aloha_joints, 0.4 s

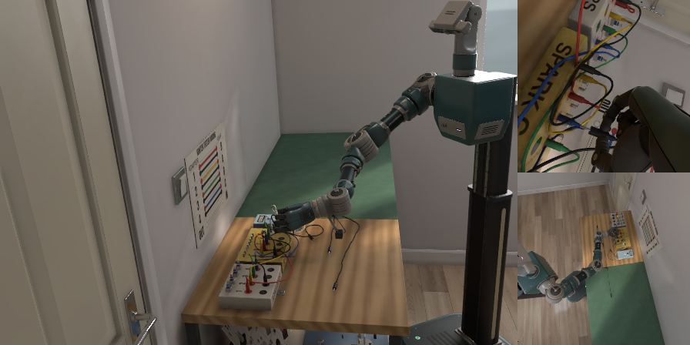R joints 60 2 -81 51 -19 -66 21, 759 -18 112, 54 -78 -32, 83 56 3, 0, tips 18 35 106, 20 55 108, 7 45 63, -10 43 56, -22 41 51. Torso joints 796. Base. Camera 1259 1410 851, -29 -89 -34, -94 33 -8
[1.044, 0.030, -1.417, 0.895, -0.338, -1.149, 0.366, 0.00, 0.018, 0.035, 0.106, 0.020, 0.055, 0.108, 0.007, 0.045, 0.063, -0.010, 0.043, 0.056, -0.022, 0.041, 0.051, 0.796, 0.000, 0.000, 0.000]

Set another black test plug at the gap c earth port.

[1.034, 0.018, -1.423, 0.865, -0.352, -1.133, 0.384, 0.00, 0.019, 0.038, 0.105, 0.019, 0.052, 0.106, 0.007, 0.045, 0.063, -0.010, 0.043, 0.057, -0.022, 0.042, 0.051, 0.796, 0.000, 0.000, 0.000]
